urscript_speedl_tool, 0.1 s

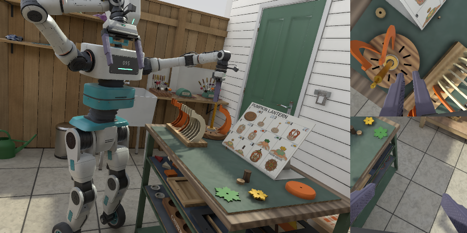R -183 58 976, 33 87 -38, -75 0 -67, 128. L 280 211 1449, 1 100 0, -35 0 -94, 16. Base. Camera 459, 4 24 97, 99 -16 0

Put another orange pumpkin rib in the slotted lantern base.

speedl(in_tool([0.000, 0.000, 0.000, 0.00, 0.00, 0.00]), a=5) # right
rq_move(0) # right
speedl(in_tool([-0.236, 0.130, 0.036, -0.01, 0.00, -1.14]), a=5) # left
rq_move(223) # left
set_base([0.000, 0.000, 0.00])
